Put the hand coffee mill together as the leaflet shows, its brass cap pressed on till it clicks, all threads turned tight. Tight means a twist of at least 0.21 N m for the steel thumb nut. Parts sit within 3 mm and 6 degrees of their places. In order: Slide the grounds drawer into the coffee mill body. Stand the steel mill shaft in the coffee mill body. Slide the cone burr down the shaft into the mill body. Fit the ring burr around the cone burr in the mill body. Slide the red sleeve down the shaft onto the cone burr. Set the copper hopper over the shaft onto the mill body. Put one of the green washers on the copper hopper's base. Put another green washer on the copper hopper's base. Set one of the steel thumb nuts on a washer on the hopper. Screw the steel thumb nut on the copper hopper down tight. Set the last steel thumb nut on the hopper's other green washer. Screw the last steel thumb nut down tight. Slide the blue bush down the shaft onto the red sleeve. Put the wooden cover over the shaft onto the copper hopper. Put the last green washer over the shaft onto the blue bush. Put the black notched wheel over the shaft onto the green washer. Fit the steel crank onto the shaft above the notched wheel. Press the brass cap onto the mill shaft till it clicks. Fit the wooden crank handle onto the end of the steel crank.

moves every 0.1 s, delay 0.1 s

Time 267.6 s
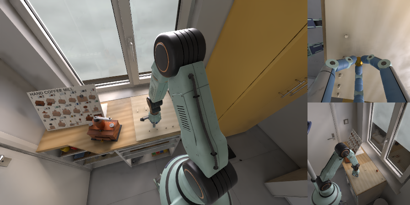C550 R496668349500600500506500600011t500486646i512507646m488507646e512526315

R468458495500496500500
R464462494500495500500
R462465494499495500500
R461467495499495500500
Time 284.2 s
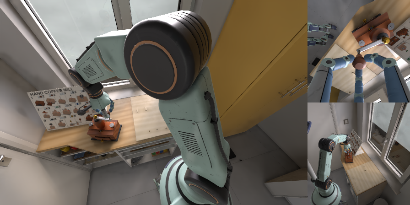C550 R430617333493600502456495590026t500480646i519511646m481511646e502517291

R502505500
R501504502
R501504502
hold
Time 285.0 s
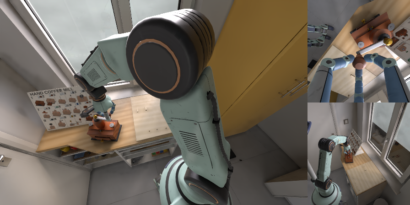C550 R431620333491600503456493589026t500480646i519511646m481511646e502518292

R498508502
R499508502
R500508501
hold
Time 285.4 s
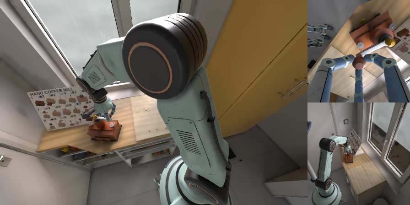C550 R430624334491600503456493589026t500480646i519511646m481511646e500519293

R500501500
hold
hold
hold
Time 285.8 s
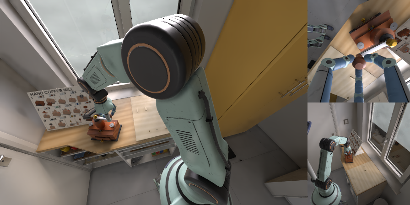C550 R430625334491600503456493589026t500480646i519511646m481511646e500519293

hold
hold
Rm514492494
Rt500506497i493496497m507496497
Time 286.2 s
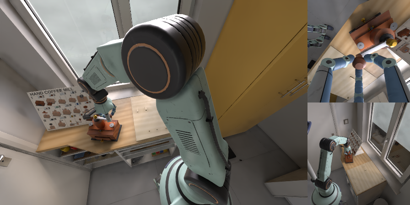C550 R430625334491600503456493589026t500480646i519511646m481511646e500519293

Rt500499500i501500500m499500500
Rt500498500i502501500m498501500
Rt500496500i504502500m497502500
Rt500493500i505503500m495503500
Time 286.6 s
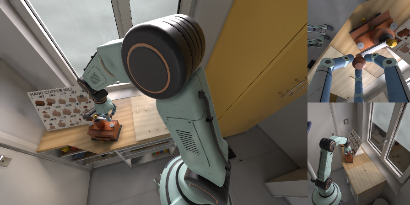C550 R430625334491600503456493589031t500478646i521512646m479512646e500519293

Rt500493500
Rt500496500m498501500
Ri501500501
Ri500500501m500500501
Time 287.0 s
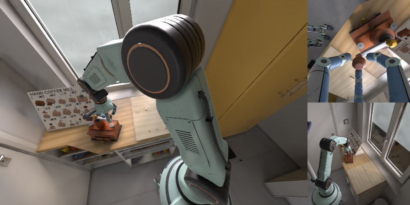C550 R430625334491600503456493589042t500471646i525514647m475514647e500519293

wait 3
R500490500t500493501i506504500m494504500
R501478499t500491501i508505500m492505500
R507467495500500499500
R514462490499500497500
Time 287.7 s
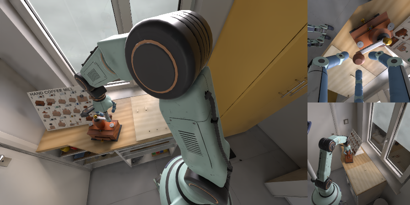C550 R432616333491600503456494589057t500463647i532518647m468519647e504516290

R522462484498500495500
R526467481498500495500
R525475483498500495500
R520483487498500496500
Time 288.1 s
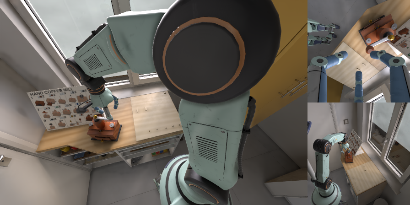C550 R442602326497600501455498590060t500462647i533519647m467519647e514511284

R510492493499500497500
R503498498
hold
hold
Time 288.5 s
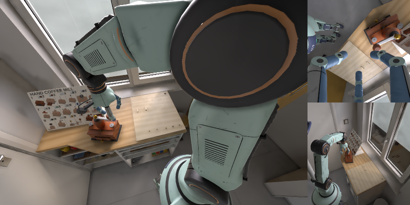C550 R445600324500600500455500590060t500462647i533519647m467519647e516510282

hold
hold
hold
hold
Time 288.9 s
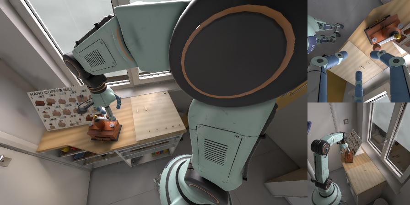C550 R445600324500600500455500590060t500462647i533519647m467519647e516510282

hold
hold
hold
hold
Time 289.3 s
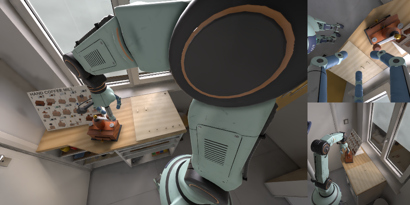C550 R445600324500600500455500590060t500462647i533519647m467519647e516510282

done
